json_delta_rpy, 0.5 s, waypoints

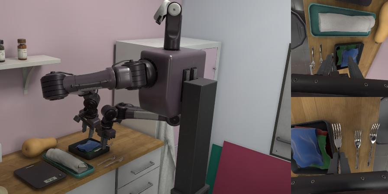R 437 33 950, 16 1 -99, -99 0 -16, 5. L 416 164 1073, 35 -17 -92, 94 3 35, 40. Base. Camera -739 1156 1708, 60 -75 -27, -77 -64 6

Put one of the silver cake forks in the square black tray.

{"right": {"position": {"x": 100.3, "y": 7.7, "z": 3.2}, "rotation": {"roll": -0.6, "pitch": -1.1, "yaw": 2.2}}, "left": {"position": {"x": 0.2, "y": 0.1, "z": -0.1}}}
